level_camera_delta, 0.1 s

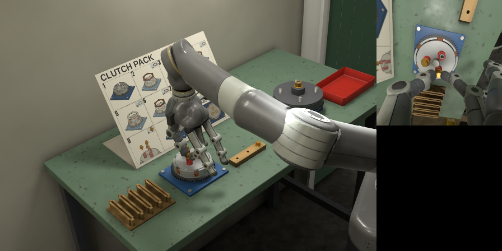R -56 799 1086, 0 100 0, 76 0 -65, 7, tips 0 -18 176, 30 98 175, 0 13 177, -30 107 171. Base. Camera 897, -4 55 84, 100 7 0

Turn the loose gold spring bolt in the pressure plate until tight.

R500501501499557500493t500508497i500498501m500487494r500501499 B500500500
